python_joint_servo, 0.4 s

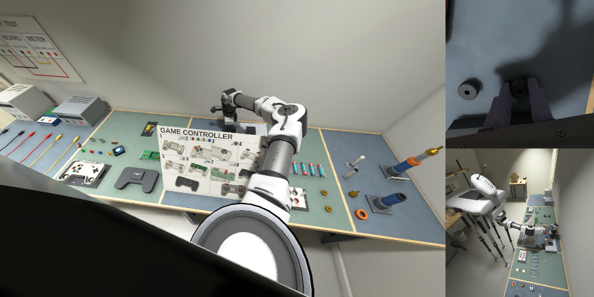R joints 12 93 -113 68 -78 69 -59, 826 212 17, -1 1 -100, 92 39 0, 23. Torso joints 677. Base. Head 21 54. Camera 238 26 659, 56 21 -80, 35 -94 0
arm.servo_j([0.208, 1.615, -1.976, 1.194, -1.363, 1.212, -1.034])
arm.gripper.move(0.023)
torso.move(0.677)
base.move(0.000, 0.000, 0.000)
head.move(0.358, 0.934)

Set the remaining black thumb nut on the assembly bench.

arm.servo_j([0.210, 1.615, -1.976, 1.197, -1.364, 1.211, -1.034])
arm.gripper.move(0.036)
